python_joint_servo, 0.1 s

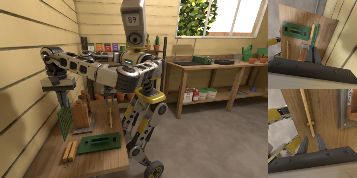R joints 96 20 -121 132 -106 65 42, 247 -65 67, 0 0 -100, 95 -30 0, 30. L joints 89 33 -71 77 84 -106 115, 529 196 260, 2 -1 -100, 95 -30 2, 3. Torso joints 351. Base. Camera 493 750 514, -46 -81 -37, -87 49 -1
right.servo_j([1.670, 0.352, -2.114, 2.306, -1.858, 1.135, 0.729])
right.gripper.move(0.030)
left.servo_j([1.548, 0.578, -1.243, 1.339, 1.470, -1.857, 2.007])
left.gripper.move(0.003)
torso.move(0.351)
base.move(0.000, 0.000, 0.000)

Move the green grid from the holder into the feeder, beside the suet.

right.servo_j([1.670, 0.352, -2.113, 2.307, -1.859, 1.136, 0.730])
left.servo_j([1.717, 0.556, -1.357, 1.338, 1.622, -1.865, 2.069])
left.gripper.move(0.000)
